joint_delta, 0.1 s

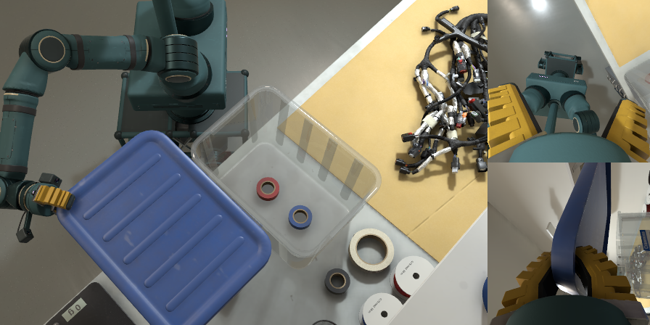R joints -2 -49 -97 83 66 89 -21, -112 -677 324, 90 -28 34, 34 -7 -94, 8. L joints -49 19 -2 73 -13 103 45, 391 -37 416, 0 0 -100, 0 -100 0, 87. Torso joints 13. Camera 275 -1086 1364, -2 43 -90, 100 0 -3

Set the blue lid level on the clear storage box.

R572539560596544476475492 L500500500500500500500501
